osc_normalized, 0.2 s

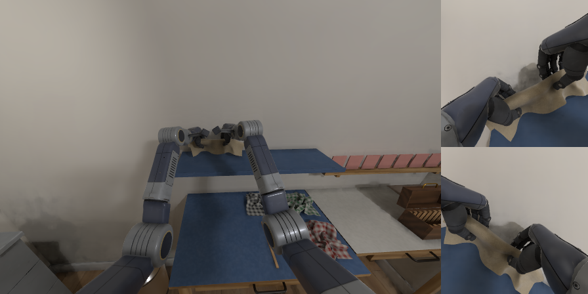R 774 -55 1190, 46 21 -87, 87 11 48, 12, tips 15 33 124, 21 59 125, 4 60 125, -12 56 122, -28 56 109. L 777 49 1177, 45 -29 -85, -87 7 -49, 10, tips 15 -34 124, 21 -60 125, 4 -59 125, -13 -55 122, -28 -57 110. Base. Head -3 26. Camera 128 -5 1476, 90 -5 -44, -5 -100 0

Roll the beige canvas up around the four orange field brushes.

[0.021, -0.045, -0.004, 0.008, -0.071, 0.001, 0.81, 0.000, 0.000, 0.000, 0.000, 0.000, 0.000, 0.000, 0.000, 0.000, 0.000, 0.000, 0.000, 0.000, 0.000, 0.000, 0.028, -0.045, -0.008, -0.004, -0.070, 0.001, 0.81, 0.000, 0.000, 0.000, 0.000, 0.000, 0.000, 0.000, 0.000, 0.000, 0.000, 0.000, 0.000, 0.000, 0.000, 0.000, 0.000, 0.000, 0.000, 0.000, 0.000]
